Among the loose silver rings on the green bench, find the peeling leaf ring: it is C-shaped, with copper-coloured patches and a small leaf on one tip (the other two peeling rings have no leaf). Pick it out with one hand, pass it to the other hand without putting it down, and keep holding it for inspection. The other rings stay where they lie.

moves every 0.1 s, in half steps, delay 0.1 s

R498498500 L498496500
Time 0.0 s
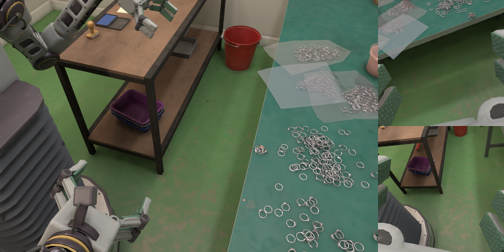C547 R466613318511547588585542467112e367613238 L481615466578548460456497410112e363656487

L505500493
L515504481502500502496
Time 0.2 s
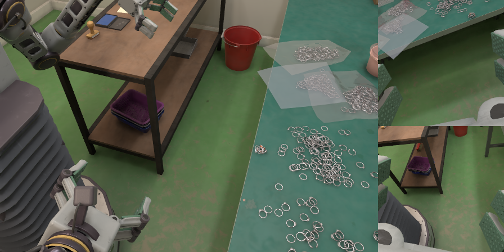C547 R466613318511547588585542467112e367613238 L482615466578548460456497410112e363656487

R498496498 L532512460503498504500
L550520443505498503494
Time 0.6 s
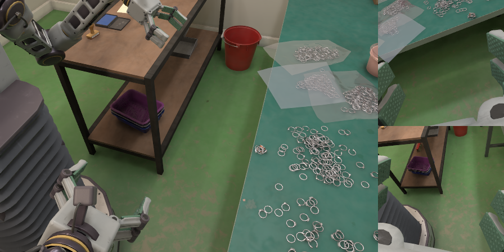C547 R466613318511547588585542467112e367613238 L490619456577551462456498410106e368654491

L567526426507498505500
L567526426507498505500
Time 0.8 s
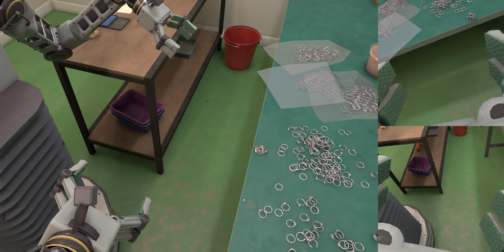C547 R466613318511547588585542467112e367613238 L498622448576554463457499410103e375652494

L565526425505498507500
L565526427505498505495
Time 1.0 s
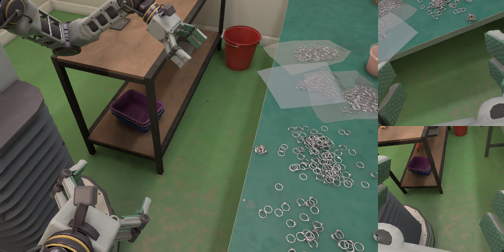C547 R466613318511547588585542467112e367613238 L506625440575557465458500409103e384649497

L564526429507498505500
L560524432505498505500
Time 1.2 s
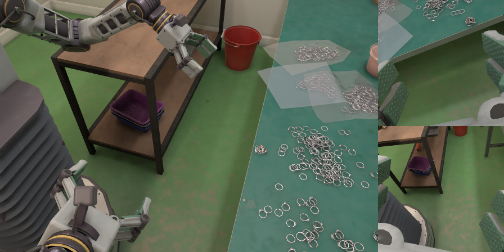C547 R466613318511547588585542467112e367613238 L513628432574559467459501409098e394646498

L558522434505498505497e584492468
L559522436505498503500e580500455
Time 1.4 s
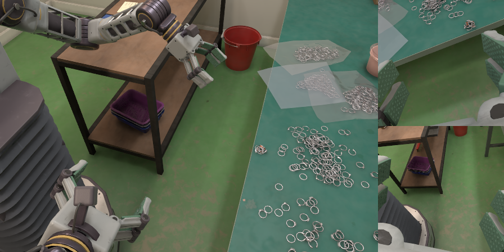C547 R466613318511547588585542467112e367613238 L520631425573561469460502408096e404643497

L558522434505498503500e579502447
L560522432505498505500e577506437
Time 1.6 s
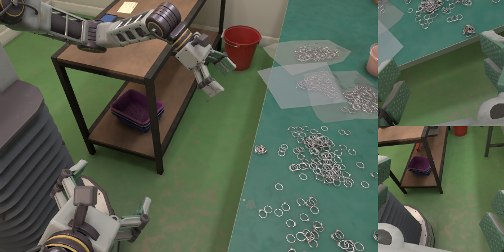C547 R466613318511547588585542467112e367613238 L526634419572563471461503408095e412643492

L564522429505498505495e575506425
L565524427505498505500e570504418
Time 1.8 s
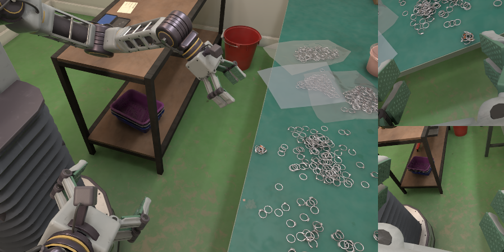C547 R466613318511547588585542467112e367613238 L533637411571566473461504408093e420643486

L567526425505498505497e567500412
L565526427505498505500e561496413
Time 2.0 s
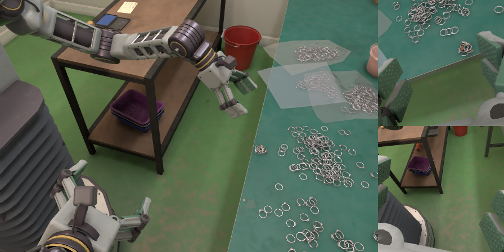C547 R466613318511547588585542467112e367613238 L541640403569568475462505408088e428644478

L564526429505500503500
L551530439505500503500e547478442
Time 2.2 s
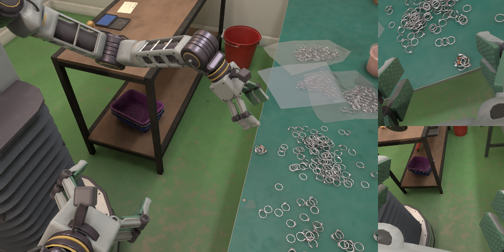C547 R466613318511547588585542467112e367613238 L548644396568570477463506407087e434643469

L537536456e535478464
L521532476e517490479
